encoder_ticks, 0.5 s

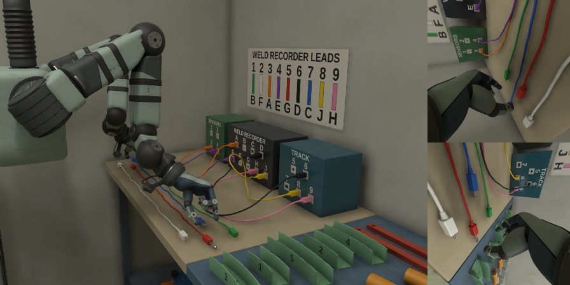R joints 124 -12 3 138 47 42 20, 399 -327 64, 2 -64 -77, 100 5 -1, 24, tips 13 14 104, 13 65 106, 5 37 62, -8 34 55. L joints 119 4 17 135 70 40 22, 404 324 54, 0 64 -77, -100 -1 -1, 24, tips 13 -14 105, 13 -65 105, 5 -36 62, -8 -34 56. Torso joints 764. Base. Camera 28 -1122 466, 43 87 -24, 90 -44 0
3459,1909,2078,3621,2579,2523,2277,24,13,14,104,13,65,106,5,37,62,-8,34,55,3397,2092,2246,3581,2843,2501,2302,24,13,-14,105,13,-65,105,5,-36,62,-8,-34,56,764,0,0,2048

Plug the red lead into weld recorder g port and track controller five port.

3458,1909,2078,3620,2579,2522,2277,24,13,14,104,13,65,106,5,37,62,-8,34,55,3396,2092,2246,3579,2843,2501,2302,24,13,-14,105,13,-64,105,5,-36,62,-8,-34,55,764,-6,1,2048
